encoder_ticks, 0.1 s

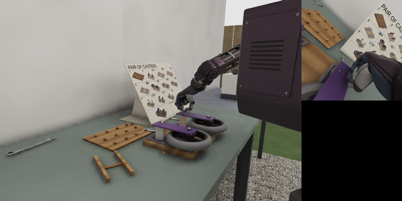R joints 103 35 -123 113 51 -43 71, 502 -50 79, 0 -1 -100, 88 48 -1, 3, tips 15 27 90, 15 48 92, 6 38 53, -9 36 47, -18 35 43. Torso joints 642. Base. Camera -223 436 307, 89 -41 -21, -41 -91 1
3224,2447,645,3332,2628,1564,2852,3,15,27,90,15,48,92,6,38,53,-9,36,47,-18,35,43,642,0,0,2048

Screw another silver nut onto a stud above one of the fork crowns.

3188,2394,698,3359,2586,1304,3169,0,16,33,88,16,41,88,6,38,53,-8,36,47,-18,34,43,641,0,0,2048
